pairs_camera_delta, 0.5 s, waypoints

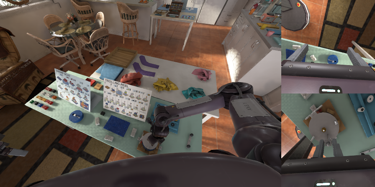R 93 297 642, 0 61 80, 79 -49 38, 23. L -559 246 434, 0 61 79, -98 -16 12, 110. Base. Camera 851, 0 -61 -79

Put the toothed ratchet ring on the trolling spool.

R: position x=+0 y=+29 z=+38 rotation rx=+0.1 ry=+0.2 rz=+0.5 grip=-4 | L: rotation rx=+0.0 ry=+0.1 rz=+0.2 | base forward=+0 left=+0 turn_left=+0.0
